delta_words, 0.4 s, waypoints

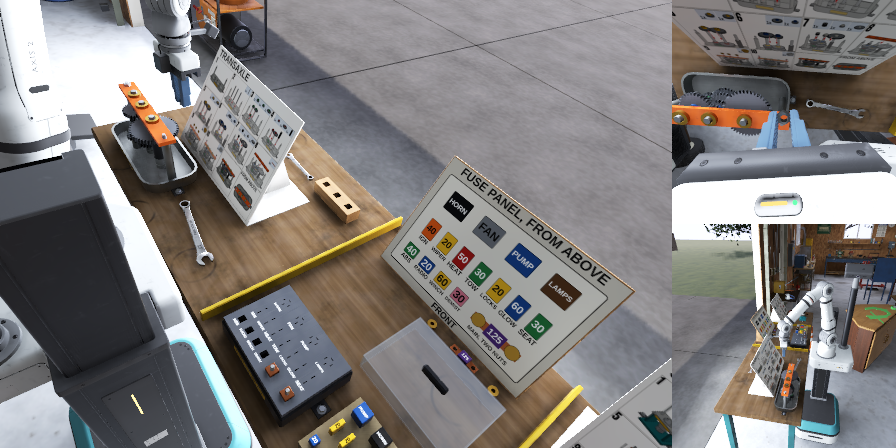R -292 530 879, 0 100 0, 71 0 -71, 16. Base. Camera 774, 9 71 70, 99 -13 0

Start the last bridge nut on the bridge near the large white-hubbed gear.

R left 45 down 38 near 33 ccw 19 close 16 B500500500
